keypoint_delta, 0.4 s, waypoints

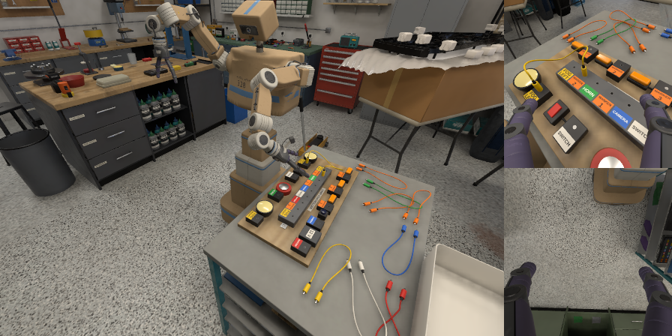R -438 329 1204, -1 100 -2, 80 0 -61, 126, tips 0 -74 146, 0 74 147. L 214 578 797, 79 58 17, 17 6 -98, 126, tips 0 74 146, 0 -73 147. Base. Camera 1551, 0 60 80, 100 0 0

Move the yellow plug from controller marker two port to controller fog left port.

R500500500i500500500 L559522507508487551491499484t500483500i500521500 B501500500
